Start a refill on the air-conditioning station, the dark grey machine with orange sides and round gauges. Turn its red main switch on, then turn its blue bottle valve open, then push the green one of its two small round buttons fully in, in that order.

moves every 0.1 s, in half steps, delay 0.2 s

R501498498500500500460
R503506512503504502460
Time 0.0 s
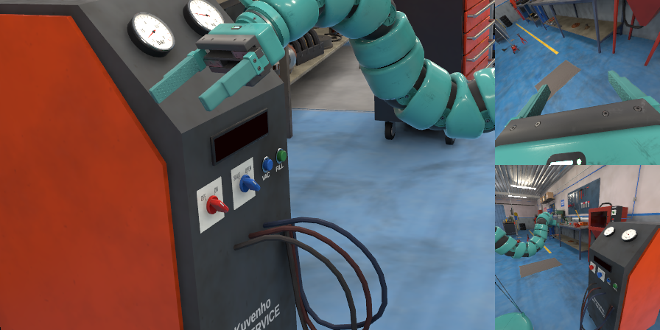C520 R475564491429542444442510581110e552577547

R505518536509510504460
R509534564516516509500
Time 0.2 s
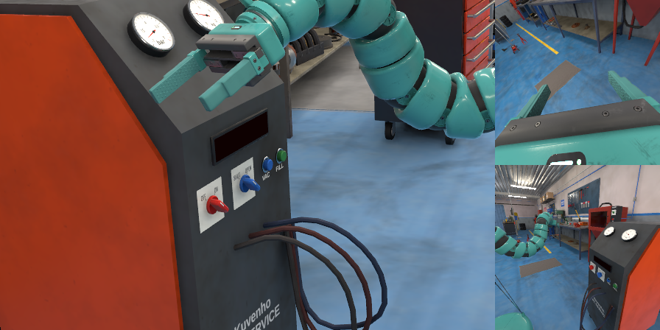C520 R475565492428542445443509582110e553578547

R511546588522520511460
R514554604525524514460
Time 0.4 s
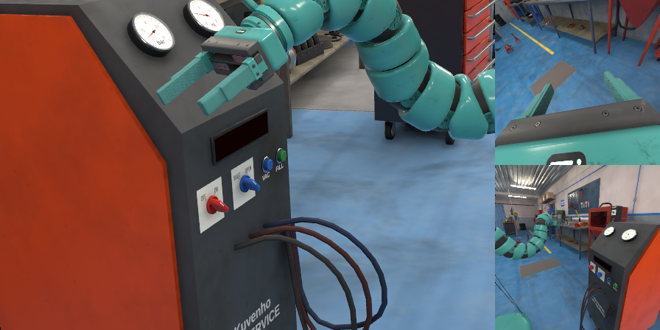C520 R475568498424543452448503585074e556580551

R513556612526526515478
R514560614528528513500
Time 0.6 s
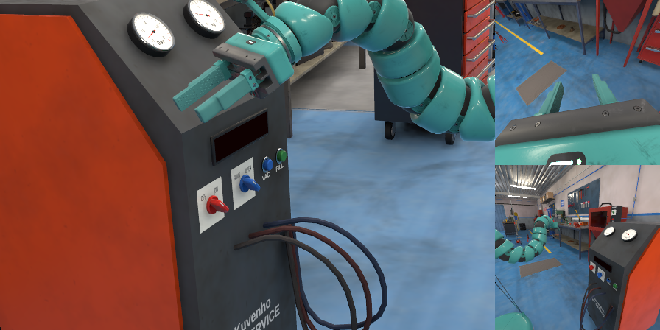C520 R477573509418543462455493589035e563584557

R514556614526528515500
R516558615526528515500e571530551
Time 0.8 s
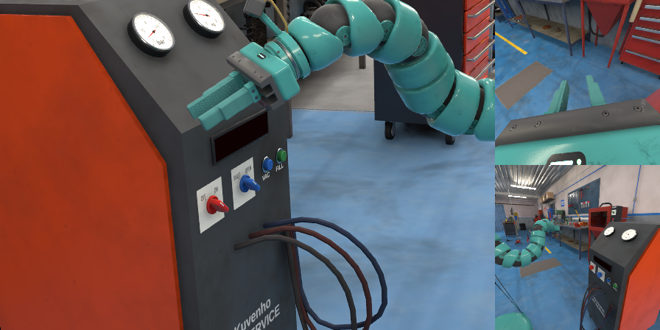C520 R478580522412541475465482592033e570588563

R515556616528528516500
R518556616529528514500
